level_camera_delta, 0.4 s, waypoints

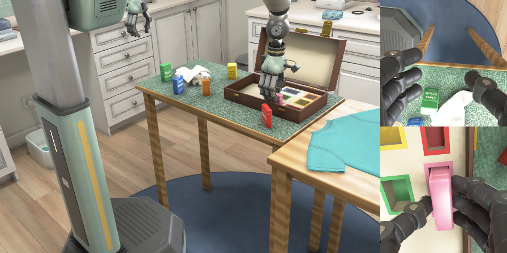R 252 596 1266, -4 100 -3, -72 -5 -69, 16, tips 0 -19 146, 23 15 147, 0 15 146, -23 15 147. L -261 470 1762, -1 100 -1, 72 1 70, 46, tips 0 33 145, 23 -31 147, 0 -32 147, -23 -31 147. Base. Camera 1462, -4 49 87, 100 8 0

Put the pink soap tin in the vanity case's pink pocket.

R500497500500500500502t500499500i500501500m500501500r500501500 L500500500500500500501t500500500i500500500m500500500r500500500 B500500500
